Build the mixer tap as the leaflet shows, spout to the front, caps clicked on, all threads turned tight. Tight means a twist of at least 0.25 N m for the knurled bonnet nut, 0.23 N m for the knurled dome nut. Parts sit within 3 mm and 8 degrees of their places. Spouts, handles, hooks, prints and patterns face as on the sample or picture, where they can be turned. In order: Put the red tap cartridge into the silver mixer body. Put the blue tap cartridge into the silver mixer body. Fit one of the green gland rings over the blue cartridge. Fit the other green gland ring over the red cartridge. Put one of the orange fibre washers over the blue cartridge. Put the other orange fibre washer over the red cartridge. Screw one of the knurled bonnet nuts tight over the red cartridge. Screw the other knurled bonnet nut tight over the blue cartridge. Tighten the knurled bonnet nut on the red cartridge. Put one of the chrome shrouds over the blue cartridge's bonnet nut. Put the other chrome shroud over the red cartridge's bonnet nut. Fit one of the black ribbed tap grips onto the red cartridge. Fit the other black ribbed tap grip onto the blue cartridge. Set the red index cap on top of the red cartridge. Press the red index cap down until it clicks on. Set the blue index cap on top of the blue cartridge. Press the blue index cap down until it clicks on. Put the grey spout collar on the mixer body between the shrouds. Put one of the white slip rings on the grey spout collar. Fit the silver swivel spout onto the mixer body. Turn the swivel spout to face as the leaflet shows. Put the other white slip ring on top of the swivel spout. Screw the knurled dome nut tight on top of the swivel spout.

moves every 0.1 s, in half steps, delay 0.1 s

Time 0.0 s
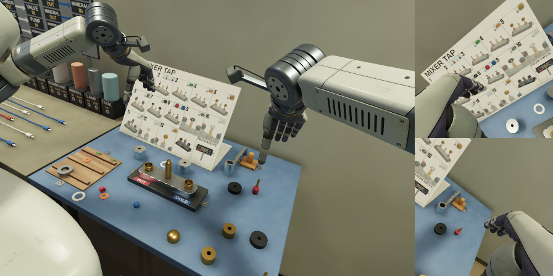C532 R546573361500600500542500591096t515488623i521606624m504606625r487607622l472604602e570518262 L459574417500600500458500409096t515512623i521394624m504394625r487393622l472396602e375565385

hold
B500505500
B500518500
B500533500
B500541501
B500536501
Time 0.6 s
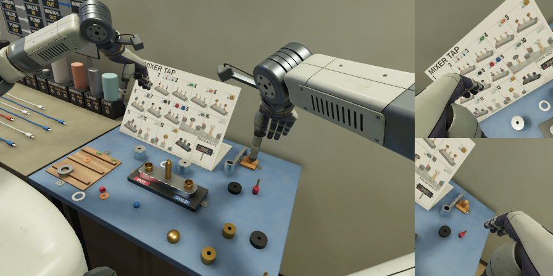C532 R536573365500600500542500591096t515488623i521606624m504606625r487607622l472604602e560519267 L449574422500600500458500409096t515512623i521394624m504394625r487393622l472396602e365565390

B500521500
hold
hold
hold
hold
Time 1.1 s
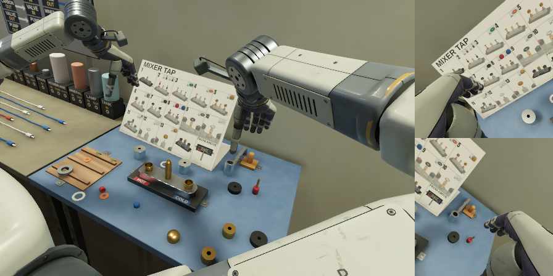C532 R533573367500600500543500590096t515488623i521606624m504606625r487607622l472604602e555518269 L445574424500600500457500410096t515512623i521394624m504394625r487393622l472396602e361565392

hold
hold
hold
hold
hold
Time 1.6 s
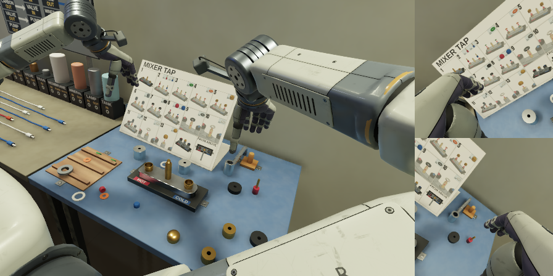C532 R531573367500600500542500591096t515488623i521606624m504606625r487607622l472604602e555518269 L444574424500600500458500409096t515512623i521394624m504394625r487393622l472396602e360565392

hold
hold
Lm500503500
Li498500500m500520498r500513502l500503502
Li496500500m500547483r500546492l502524507
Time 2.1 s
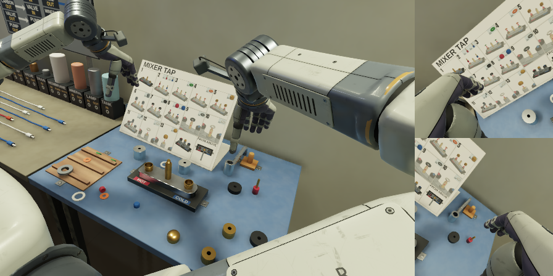C532 R531573367500600500542500591096t515488623i521606624m504606625r487607622l472604602e555518269 L444574424500600500458500409096t515512623i521394624m504400625r488396622l472396603e360565392

Li495500500m502556459r502561468l506556494
Lm502540454r503550450l507561465
Li498500500m502516467r502522454l505537452
Lr501504475l502510464
Lm500500496
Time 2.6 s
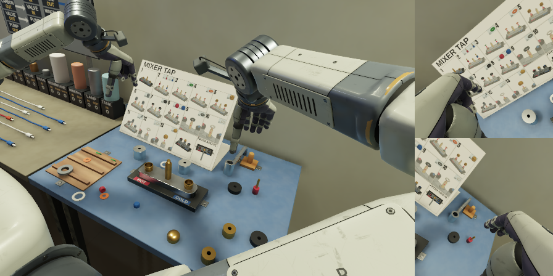C532 R531573367500600500542500591096t515488623i521606624m504606625r487607622l472604602e555518269 L444574424500600500458500409071t515512623i516395624m506457576r490460569l479461564e360565392

Lr500499497l500500496
Rm500497500
Ri498500500m500480498r500487501l500497502 Lr500500499
Ri496500500m500453483r500460494l502476507
Ri495500500m502444459r502439468l506444494
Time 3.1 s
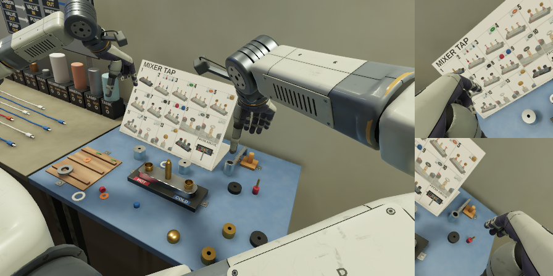C532 R531573368500600500542500591091t515488623i519606624m504583622r487590622l472598606e555518269 L444574424500600500458500409072t515512623i516395624m506456575r490460566l478461560e360565392

Rm502460454r503449451l507439465
Ri498500500m502484467r502475453l504462454
Rr501495474l501490464
Rm500500496r500500490l500500488
Rr500500498
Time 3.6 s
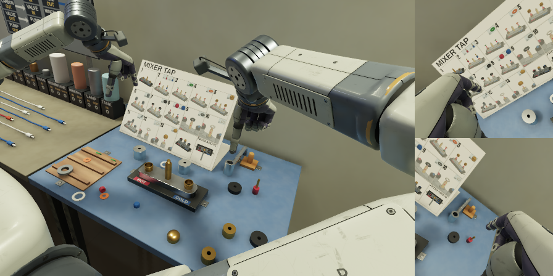C532 R531573368500600500542500591072t515488623i516605624m506543575r490540567l478538562e555518269 L444574424500600500458500409072t515512623i516395624m506456575r490460566l478461560e360565392

R502500500r500500499l501500498
R510498496500502500500l501500498
R523492490502504498500
R536488484502506498500l500501499e503502473
R549484477502508498500e504502463
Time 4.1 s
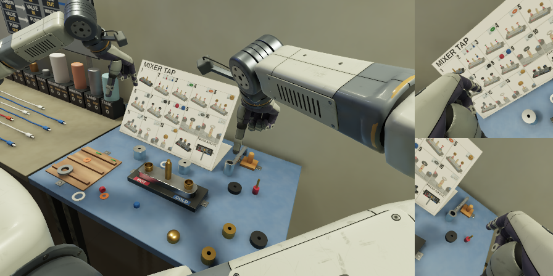C532 R535572366501600501544499590072t515488623i516605624m506544575r490540566l479538561e556519266 L444574424500600500458500409072t515512623i516395624m506456575r490460566l478461560e360565392

R562480469504510497500e504506453
R572480461504512497500e506512442
R581480451504512497500e507518436
R588482444502512500500e506524430
R590486435502514502500e507532426
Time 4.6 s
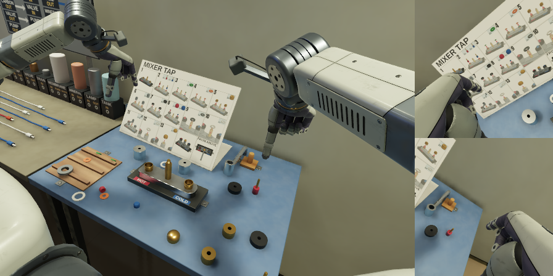C532 R553567356502600503552496585072t515488623i516605624m506544575r490540566l478539560e557522252 L444574424500600500458500409072t515512623i516395624m506456575r490460566l478461560e360565392

R590492432503514504500e509542425
R587500428505512503500e509552425
R581512427503508506500e510560429
R571524431504506510500e511570435
R560534439504502513500e513578445
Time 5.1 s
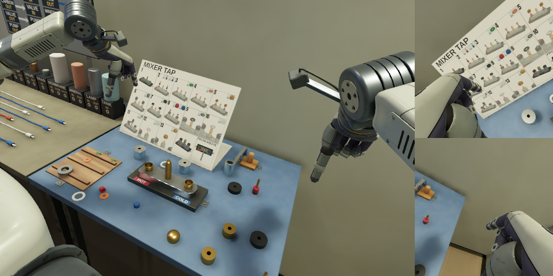C532 R573568340498600507560496580072t515488623i516605624m506544575r490540566l478539560e560536235 L444574424500600500458500409072t515512623i516395624m506456575r490460566l478461560e360565392

R550544449502498514500e515588457
R536554461502492514500e515590471
R521560478502486514500e515590483
R507560495503482516500e516588497
R494560511502476514500e521590515
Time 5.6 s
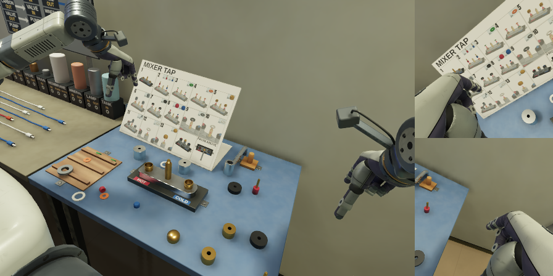C532 R580580332485598509554501584072t515488623i516605624m506544575r490540566l478539560e564558228 L444574424500600500458500409072t515512623i516395624m506456575r490460566l478461560e360565392

R482558525504472511500e519586529
R468552540504468510500
R460546550503466508500e520576555
R450538560503462506500e517546560
R446526560502462500500e514518556
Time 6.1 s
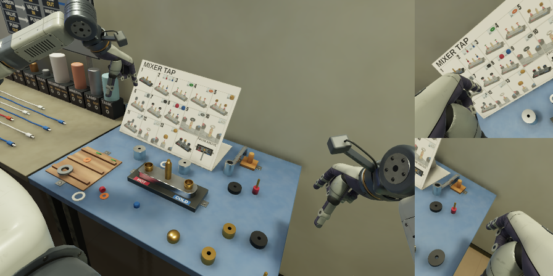C532 R572592341475597506529502596072t515488623i516605624m506544575r490540566l478539560e568577239 L444574424500600500458500409072t515512623i516395624m506456575r490460566l478461560e360565392

R438520562502460498500e514528569
R438512562503462495500e512524571
R439506559503464493500e509518574
R441500555503466493500e506510570
R445496548503468491500e505500562
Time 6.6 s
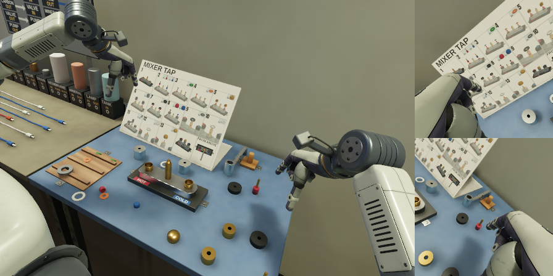C532 R557595355478597500498500600072t515488623i516605624m506544575r490540566l478539560e571582257 L444574424500600500458500409072t515512623i516395624m506456575r490460566l478461560e360565392

R450496541501470492500e504494556
R455496534501474492500e502492548
R462494529501480492500e501492540
R471494521501484494500e500494533
R480494516501488494500e500494522
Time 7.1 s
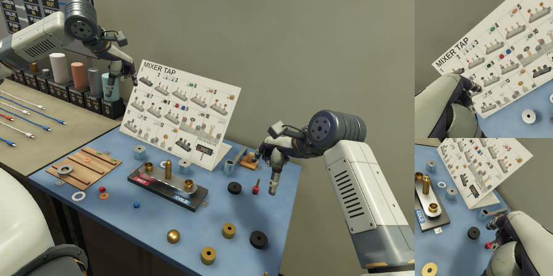C532 R547594363485599497478500597072t515488623i516605624m506544575r490540566l478539560e571581268 L444574424500600500458500409072t515512623i516395624m506456575r490460566l478461560e360565392

R487498508
hold
hold
hold
hold
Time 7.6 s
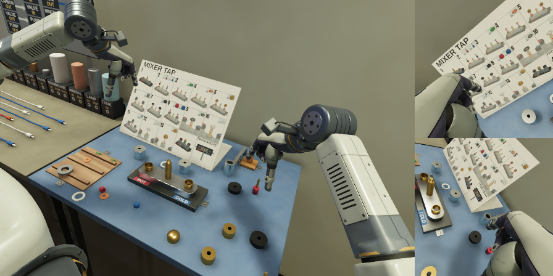C532 R546594364487599496475500597072t515488623i516605624m506544575r490540566l478539560e571580270 L444574424500600500458500409072t515512623i516395624m506456575r490460566l478461560e360565392

R502498502500498500500t500504501i500496501 L494510501498504498500t500496501i500504501
R503496506t500512501i500489501 L488520502496510499500t500488501i500511501
R504502511t500511501i500488501 L480538503489522498500t500489501i500512501
R507510517t500512499i500486495 L476548504483532495500t500488499i500514495
R510520523t500510494i500487488 L474556504481538493500t500490494i500513488
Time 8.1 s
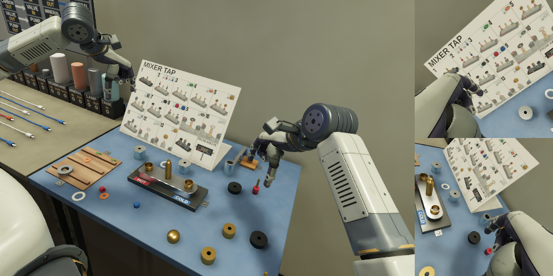C532 R547594366487599496474500597052t515500624i516591624m506544575r490540566l478539560e571580271 L441580424501600493446495416052t515500624i516409624m506456575r490460566l478461560e355569391

R513526528t500512487i501487483 L475556506481540493500t500488487i501513483
R516530532t501511484i501490487 L477556506481538495500t501489484i501510487
R516534534t501510488i501490494 L479556506481538495500t501490488i501510494
R516536536t501513494i501490499 L478556504481538493500t501487494i501510499
R519540537i501488500 L478556504481540493500i500505500
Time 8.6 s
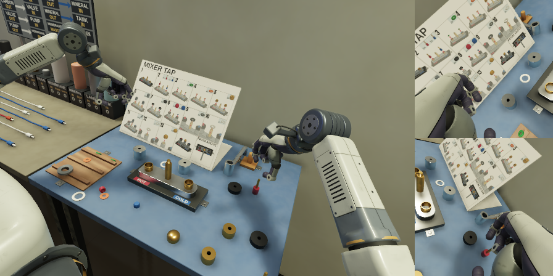C532 R550601374486599496474500597024t517519607i517571608m506544575r490540566l478539560e570583277 L435594425501597477422486439024t517481607i517429608m506456575r490460566l478461560e349578387

R519538537t501511499i500495500 L478556504481540493500t500496499i500504500
R519538537i501495500 L479556506481538495500
R519538539i500497500 L479556506481538495500
R519540539t500500499i501497499l500500499 L478556504481538495500t500498500
R519540537t500504497i502489495m500500498r500501498l500500498 L480556503481540493500
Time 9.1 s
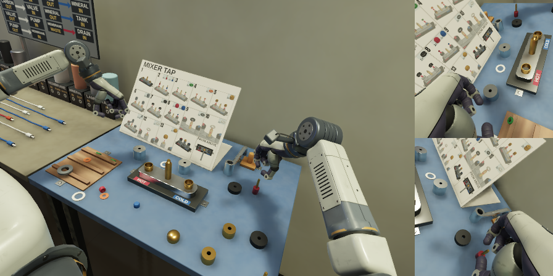C532 R555611383486599496474500597009t518529606i518563608m506544575r490540566l478539560e568587284 L430607425496592462406483469018t517477607i517432608m506456575r490460566l478461560e351584387

R516540536t500502500i500499500m501500500r500501500l501500500 L480558503481540495500t500499500
R516538536t501506498i501494498m500500499r500500499l501500499 L480558503481540495500t501498498i501505498m500500499r500500499l501499499
R516536534t500500501i499505502m500500501r500500501l500500501 L480556503481538495500t500499500i500501500r500501500
R516532532t500499501 L480556503481538495500t500499500r500500501e545510512
R513530528 L480558503481540495500m500500501r500500501
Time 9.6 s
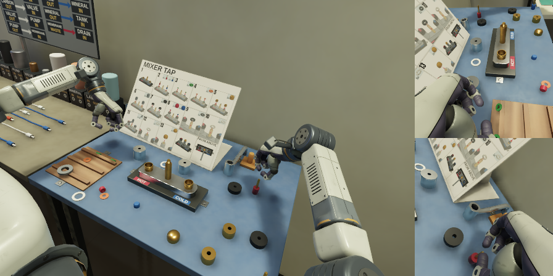C532 R558620391486599496474500597005t518533605i518561607m506544574r490540566l478539560e565590292 L425620426486585450401486504014t517474606i517434608m506456574r490460566l479460559e360590390

R512526524 L480556503483540493500i500499500l500501501
R509522519 L482556501483538493500
R508518513 L484552501485532497500
R504514510 L486548500487524498500
L492530501494514499500
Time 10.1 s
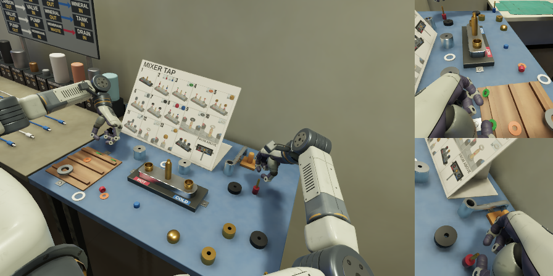C532 R561625396486599496474500597006t518532606i518562607m506544574r490541566l478539560e562592296 L420633426475579444406493533014t517474606i517433608m506457575r490460567l479461560e374592392

R500504502
hold
R500500498
hold
R500508500 L498508498
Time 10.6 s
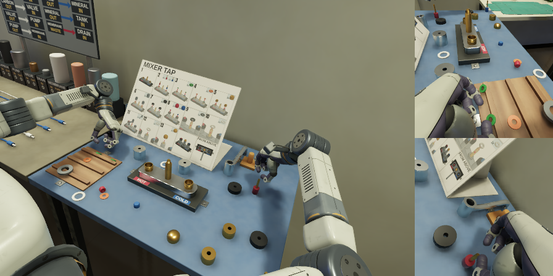C532 R561625396487599496474500597006t518532606i518562607m506544574r490541566l478539560e562592296 L419635426473579444407494535014t517474606i517433608m506457575r490460567l479461560e376593392

R500520498 L495522493502500502500
R500538498 L492534487505502503500
R500550498e498514490 L491538485505502503500
R500554500 L494530489t501495500i501505500
R500548498 L497520492502500502500
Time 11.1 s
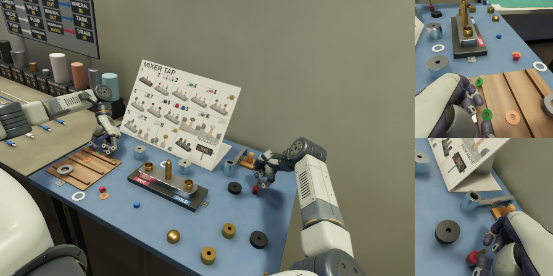C532 R561634396487599496474500597006t518532606i518562607m506544574r490541566l478539560e562595295 L418642423471579446407491536013t517473606i518434608m506457575r490460567l479461560e372596391

R498534500t500505500i500496500 Li500505500
R500518500502500500500 Lt500498500i500505500
Ri500496500 Li500505500
Ri501496500 Lt500502500i501505500
Ri501496500 Lt500500499i500501499m500500499r500500499l500500499
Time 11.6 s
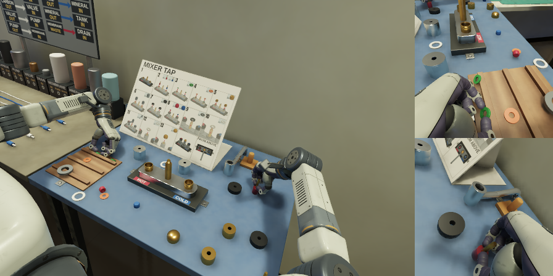C532 R560639396487599497474500597000t518536606i518558608m506544574r490541566l478539560e561597294 L418642423471580447407490536006t517470607i518440608m506457574r490460567l479461560e371597390

Rt500496500i501495500 Lt500497498i500502498m500500497r500500497l500499498
Rt500498499i500500499 Li500501498l501500497
R500500500t500502498i500499498m500500498r500500498l501500498 Lt500497499i500503499m500500497r500500497l501500497
Rt500506497i500496497m500500497r500500497 Li501504499m500500497r500500497l500500497
Rm500500497l501501497 Lm500500497r500500497
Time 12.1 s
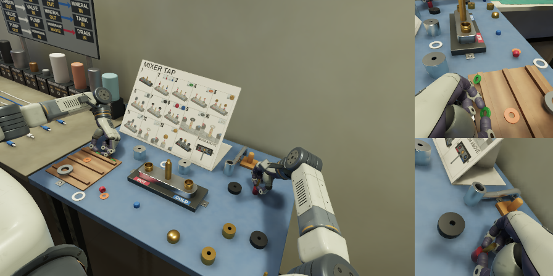C532 R560639396487599497474500597000t517536605i519555606m506544573r490541564l479539558e561597294 L418642423471580447407490536005t517468606i518439608m506456570r490460563l479461556e371596390

Rm500500497r500500497 Lm500500497r500499498l500499498
Rt501504499m500500497r500500497l501500498
Rt501505499m500500497l500500498
Ri501495498m500500497r500500497l500500498 Lr500499499
Rm500500497l500500498
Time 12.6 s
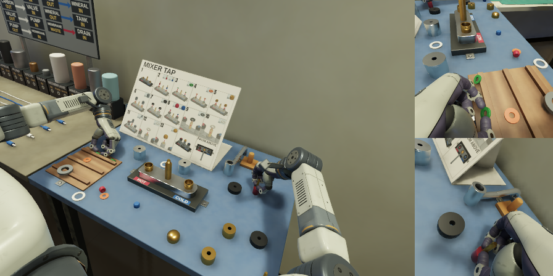C532 R560639396487599497474500597000t518537606i519555607m506544568r490540561l479540555e561597294 L418642423471580447407490536005t518468606i518439608m506456568r490459560l479460554e371596390

Rt500505498m500500497r500501497l500501498
Ri501494497m500500497r500501497l500501498
R500492500
R500478500t501506497m500501498r500501498l500501498
R490462500
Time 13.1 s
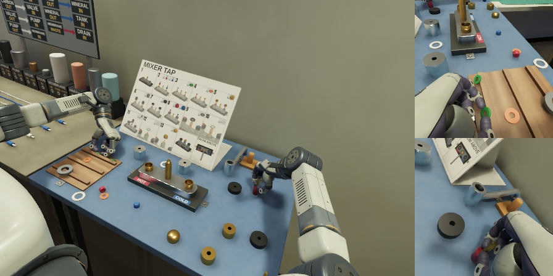C532 R560637396487599497474500597000t517536606i519555607m506544564r490541557l478541552e561596295 L418642423471580447407490536005t518468606i518439608m506456568r490459560l479460554e372596390

R474450501
R452442502r499501499
R430438506
R410442506
R395446506
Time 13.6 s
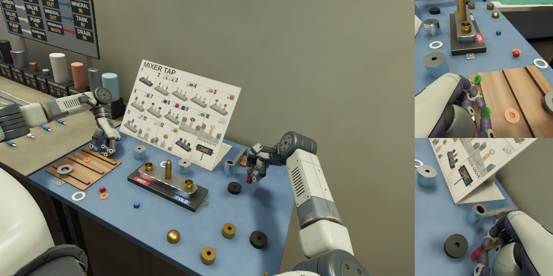C532 R548624396487599497474499597000t518536606i519555607m506545563r490543556l478542551e562593295 L418642423471580447407490536005t518468606i518439608m506456568r490459560l479460554e372596390

R390450507e496484521
R386452508e491482532
R384458508e488486535
R383462506e483488542
R381466507 Lt501498499i500505498m500499499
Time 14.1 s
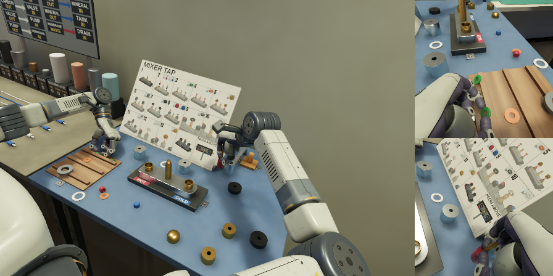C532 R521613398487599497474500597000t518536606i519555607m506545563r490543556l478542551e560590302 L418642423471580447407490536005t518468606i518439608m506456568r490459560l479460554e372597390

R381470507 Li501506497m500499498r499499498l500499499
R381476507 Ll500499498
R379480507 Lt501497498m500500498
R378486509 Lm500500498r500499498
R377496507 Lt501496498i501507497m500500498l500499499
